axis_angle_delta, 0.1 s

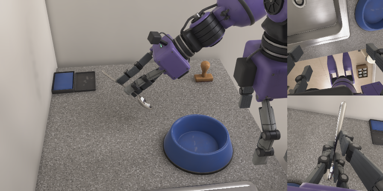R 689 -364 139, 77 0 -64, -4 -100 -5, 7. L 486 -50 251, 0 0 -100, 0 -100 0, 128. Camera 738 345 657, -9 -79 -61, -99 12 0

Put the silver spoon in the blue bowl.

right position: -2.9 2.2 0.2; rotation: 0.02 0.96 -0.26 5.7; gripper: 0.0
left position: 0.0 0.0 0.0
